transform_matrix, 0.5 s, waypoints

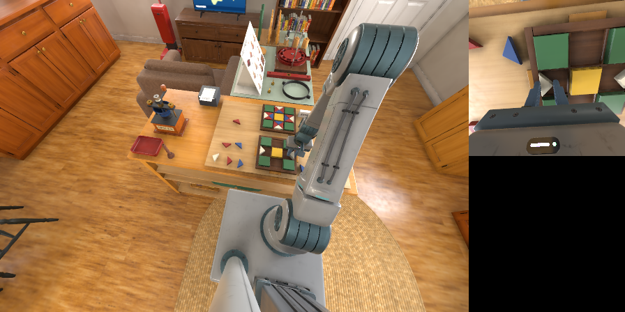R 445 -60 43, 0 0 -100, -1 100 0, 26. Base. Camera -13 162 757, 47 9 -88, 19 -98 0
matrix: -1.000 -0.011 0.000 0.445 -0.011 1.000 -0.004 -0.060 0.000 -0.004 -1.000 0.043; gripper: 0.026
base: 0.000 0.000 0.000

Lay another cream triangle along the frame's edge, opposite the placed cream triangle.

matrix: -1.000 -0.011 0.000 0.445 -0.011 1.000 -0.004 -0.060 0.000 -0.004 -1.000 0.042; gripper: 0.041
